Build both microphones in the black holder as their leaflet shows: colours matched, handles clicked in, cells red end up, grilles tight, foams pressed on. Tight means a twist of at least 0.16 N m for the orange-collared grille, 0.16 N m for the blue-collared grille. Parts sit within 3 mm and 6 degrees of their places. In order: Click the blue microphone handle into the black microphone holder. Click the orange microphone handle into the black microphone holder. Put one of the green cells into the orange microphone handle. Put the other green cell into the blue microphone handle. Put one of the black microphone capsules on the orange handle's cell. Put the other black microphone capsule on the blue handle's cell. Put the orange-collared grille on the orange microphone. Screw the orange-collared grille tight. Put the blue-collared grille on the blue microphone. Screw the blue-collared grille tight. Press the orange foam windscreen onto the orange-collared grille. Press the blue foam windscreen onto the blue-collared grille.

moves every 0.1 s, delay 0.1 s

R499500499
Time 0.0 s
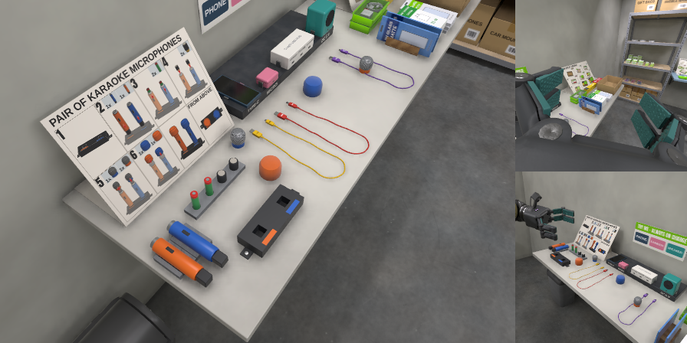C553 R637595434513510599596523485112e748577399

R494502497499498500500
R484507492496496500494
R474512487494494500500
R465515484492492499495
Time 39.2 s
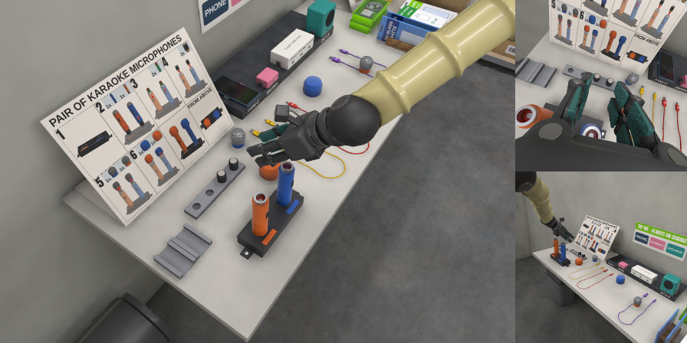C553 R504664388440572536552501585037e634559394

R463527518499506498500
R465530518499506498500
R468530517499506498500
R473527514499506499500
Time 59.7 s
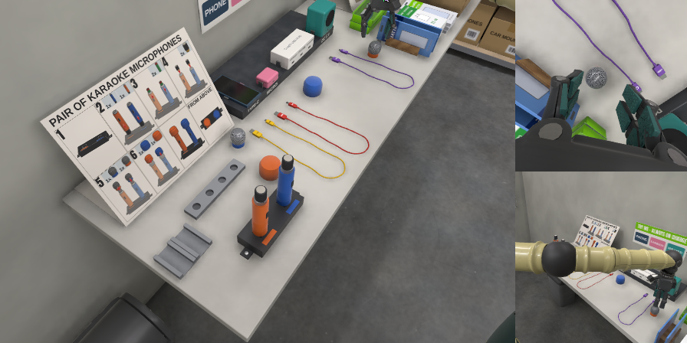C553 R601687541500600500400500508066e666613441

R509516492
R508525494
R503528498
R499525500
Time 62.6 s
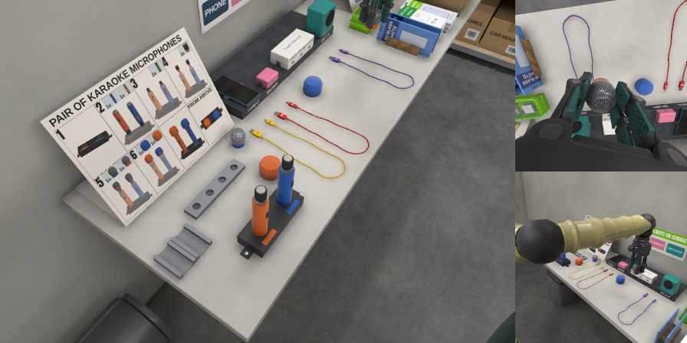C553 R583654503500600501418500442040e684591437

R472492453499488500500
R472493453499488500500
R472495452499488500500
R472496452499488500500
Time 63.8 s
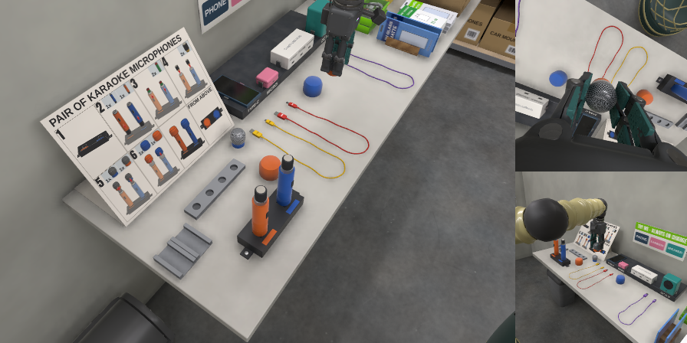C553 R548650441500600500461500408040e667582434

R473500453500488500500
R472500452499488500500
R472500453499489500500
R473499454500489501500
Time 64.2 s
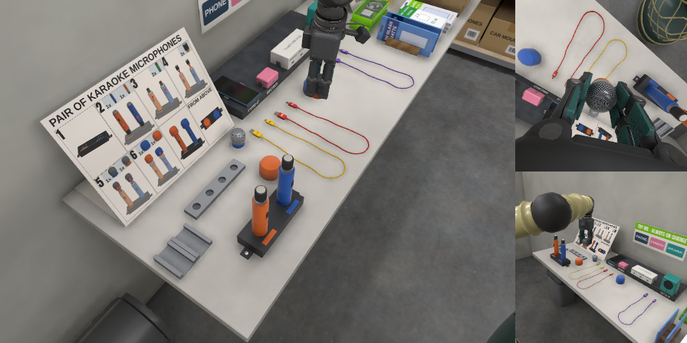C553 R536650421501600500478500403040e655579432

R473499453500488501500
R473499452499488500500
R473500453499488500500
R473500454500488500500
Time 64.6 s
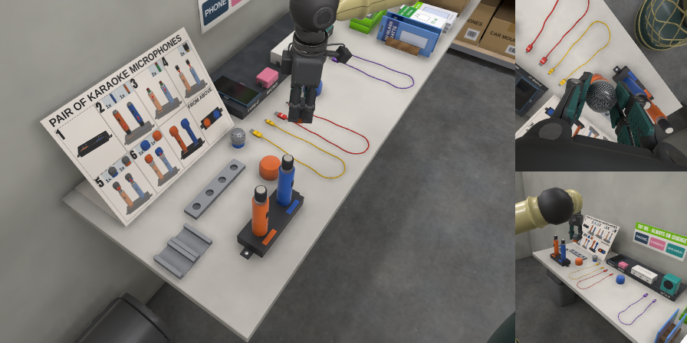C553 R526649403500600500493500400040e644578429

R473500453500488500500
R473500452500488501500
R473500453500489501500
R473500454499489500500
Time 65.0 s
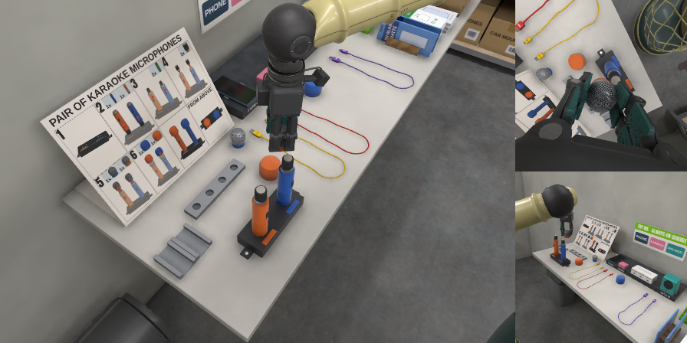C553 R514650383500600501511501401040e628577424

R473500454499489500500
R476500458500489500500
R480499464500491501500
R486499475500494501500
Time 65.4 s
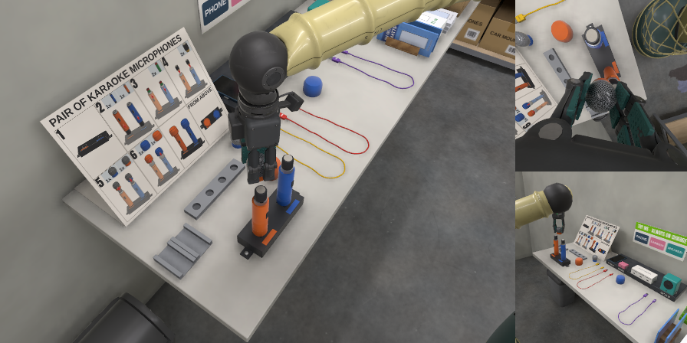C553 R503650364501600500528500404040e612577416

R492500485500496500500
R496500491
R497500495499499501500
hold
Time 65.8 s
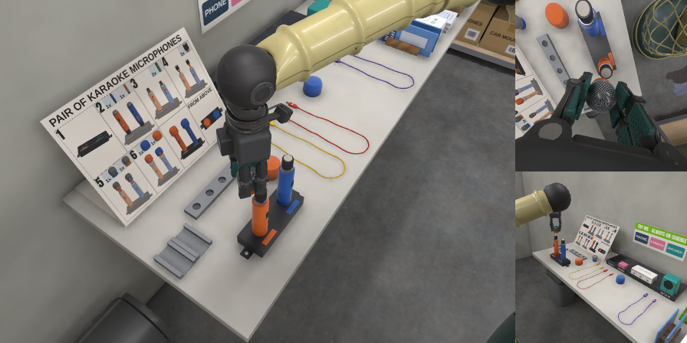C553 R500650357500600500533500405040e606577412

R500499500500499500500
hold
hold
hold
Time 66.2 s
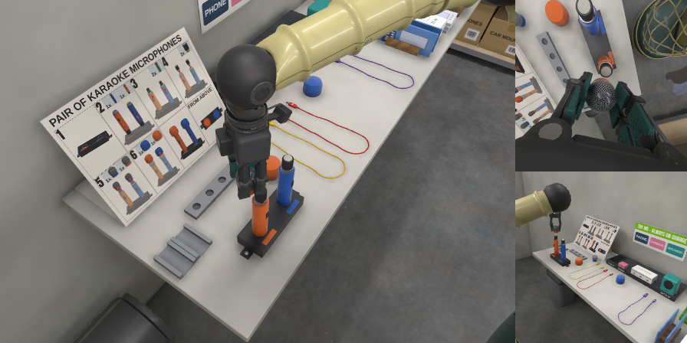C553 R500649357500600500533500406040e606577412

hold
R501500500
R501501500
hold
hold
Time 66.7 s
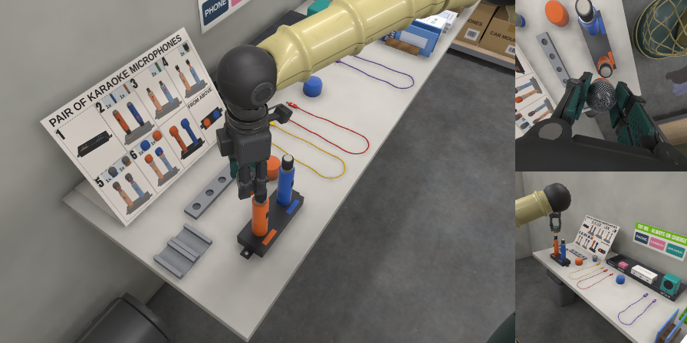C553 R500650357500600500533500406040e606577412

hold
R511501503
R520505506500500501500
R517514505
R509522503
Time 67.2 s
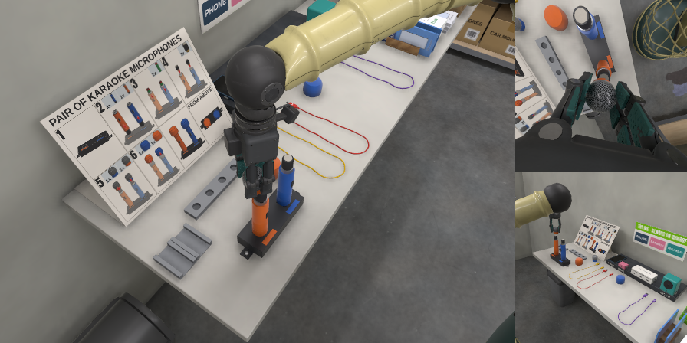C553 R504651359499600500533500406040e610577415

R501521500
R500515499
R501511499
R501509500
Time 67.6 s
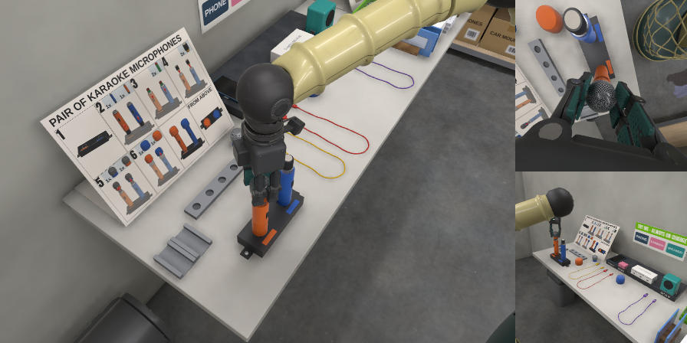C553 R506660359499600500533500406040e610582417

R499506500
hold
hold
R499503500
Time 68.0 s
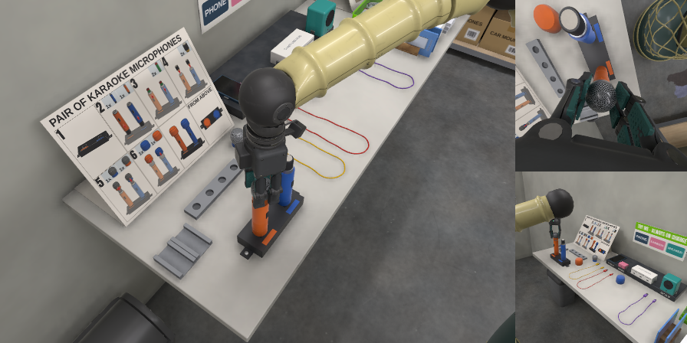C553 R507660359499600500533500406040e610582417

R499501500
hold
R498501499
hold
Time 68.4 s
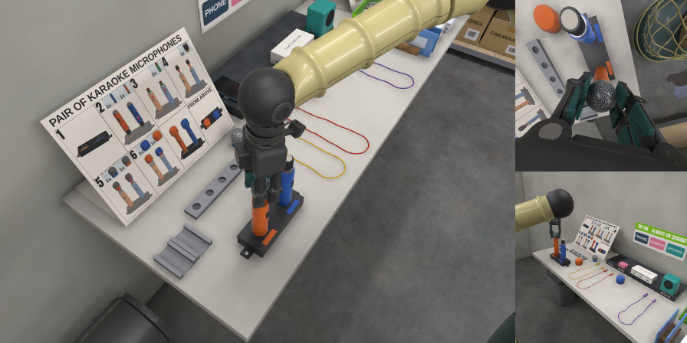C553 R507660359499600500533500406040e610582417

R499502499
R500502499
R500502500
R500502500
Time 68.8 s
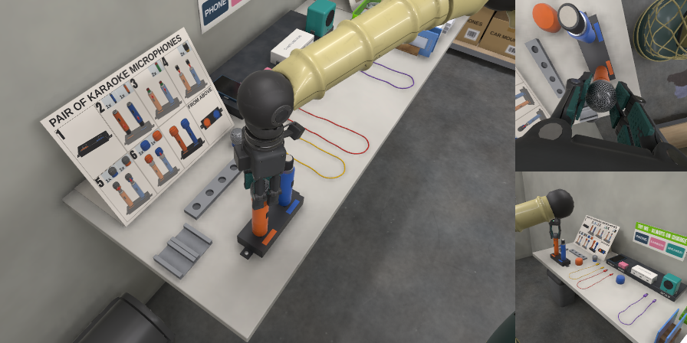C553 R506661359499600500533500406040e610582417

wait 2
R500502500500523500500
R500503500499545500500e500484493
R500503500499552500500
R500504500499553500500
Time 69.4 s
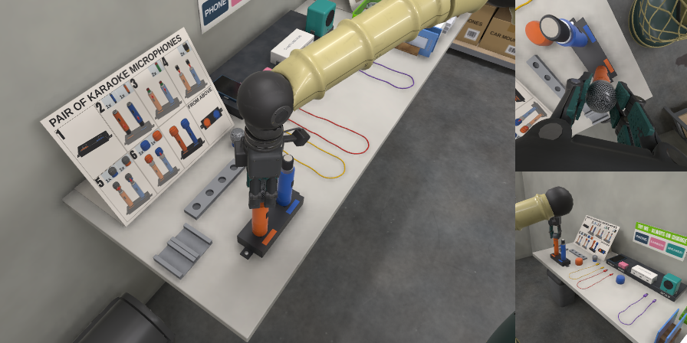C553 R506662359499600500491500400040e610577414

R500504500499553500500
R500504500499553500500
R500504500499553500500e498480488
R500504500499553500500e497479486
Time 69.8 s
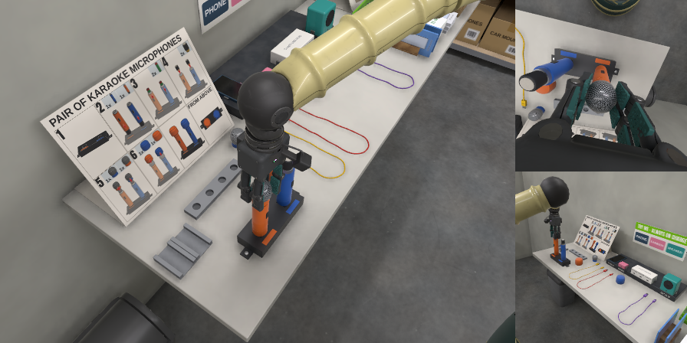C553 R506662359499600500429499429040e610571411

R500504500499553500500e498479486
R500504500499553500500e498479485
R500504500499553500500e497478483
R500504500499553500500e497478481
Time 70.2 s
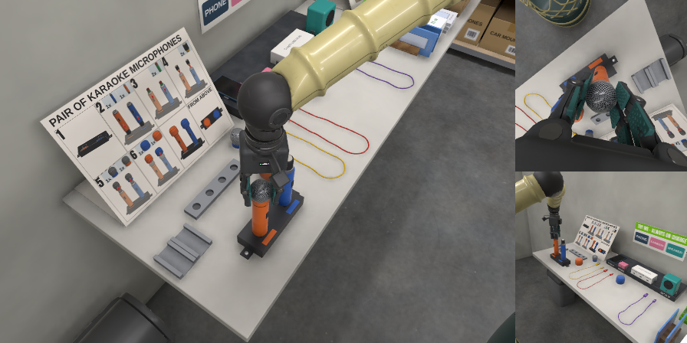C553 R506662359499600500400499501040e609561405

R500504500499553500500e497477480
R500504500499554500500e496476477
R500504500499553500500e495476475
R500504500499553500500e494477473
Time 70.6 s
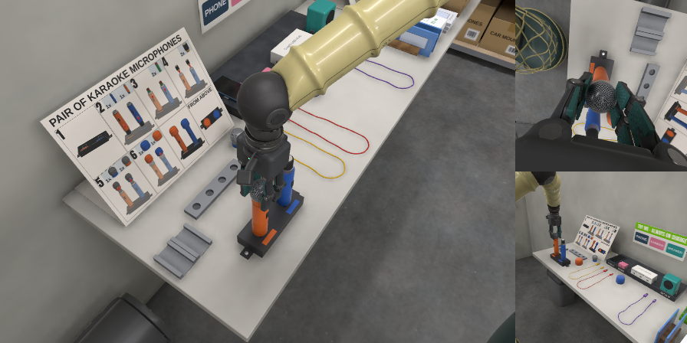C553 R506662359499600500431499572040e608551396

R500504500499553500500e493477471
R500504500499553500500e492477468
R500504500499554500500
R500504499500553500500
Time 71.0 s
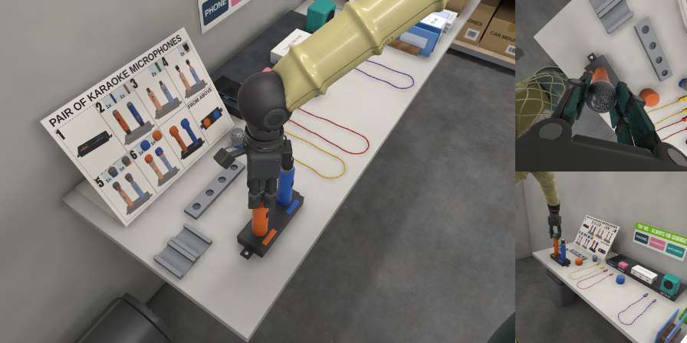C553 R506662359499600500503501600040e606540384

R500504499500553500500e489481461
R500504500499553500500e489482459
R500504500499553500500e488484459
R500504500499553500500e488487459
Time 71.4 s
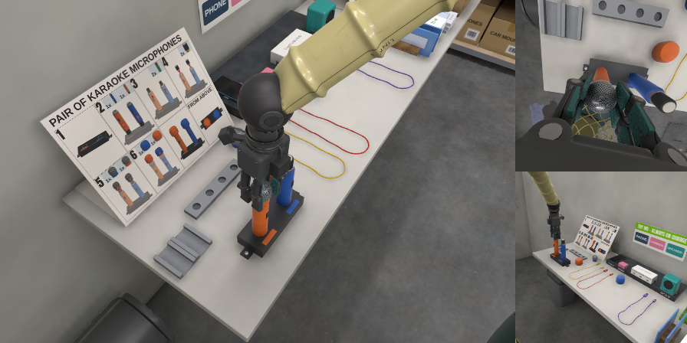C553 R506662359499600500574501568040e602532368

R500504500499552500500e488489459
R500504500499552500500e490494470
R500503500499551500500e495498486
R500503500499550500500e498500497
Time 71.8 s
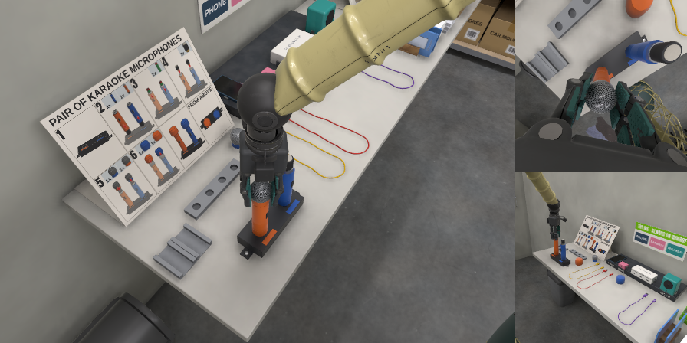C553 R506662359499600500600501496040e598527352

R500503500499550500500e498501501
R500503500499551500500e499501501
R500503500499551500500e499502501
R500503500499551500500e499501501
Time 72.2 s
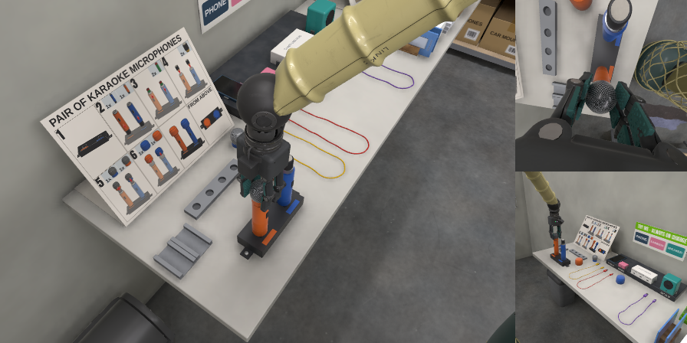C553 R506662359499600500570500428039e598526351

R500503500500537500500e499501501
R500503500500517500500
hold
hold
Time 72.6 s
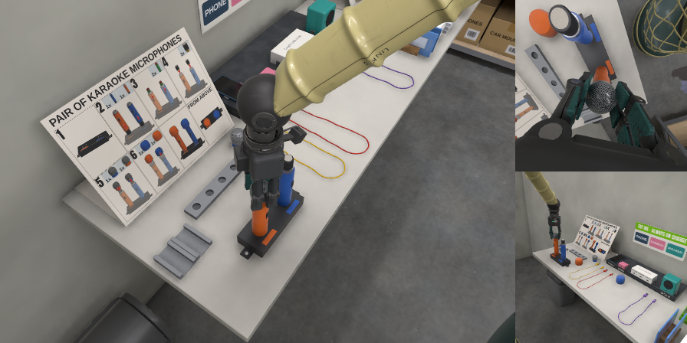C553 R506662359499600500524500403039e598527351

R500502500500500500515e501501504
R500500500500497500514e504503514
R500499500500480500500e509507531
R500499500500461500500e513516552
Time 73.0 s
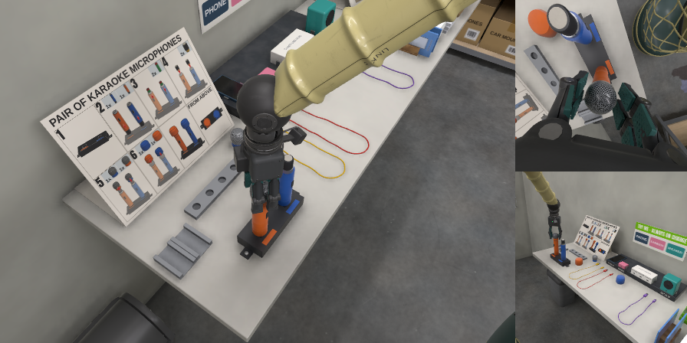C553 R506662359499600500526500403054e599527354

R500500501501451500500e514522557
R500500501501448500500
R500500499501448500500
R500499499501448500500
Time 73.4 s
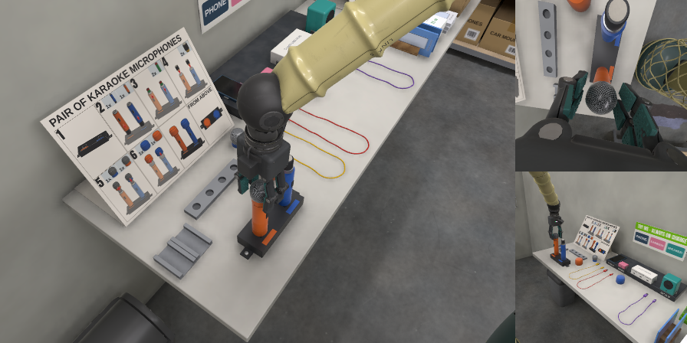C553 R506662359499600500581501441054e604535375

R500500500500448500500
R500500500500448500500e506523530
R500500500501448500500
R500499499501448500500
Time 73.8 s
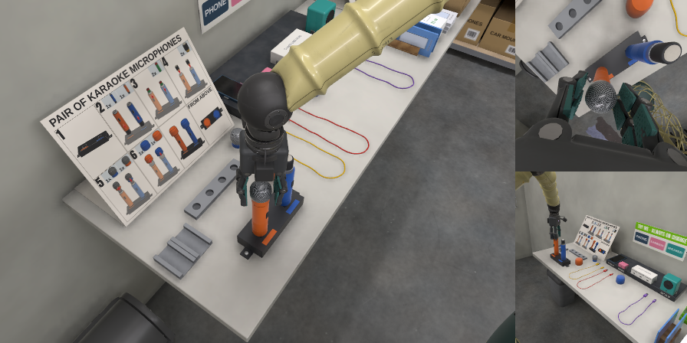C553 R506662359499600500599501516054e607545390

R500500499501448500500
R500501500501448500500
R500501500501449500500
R500500499501449500500
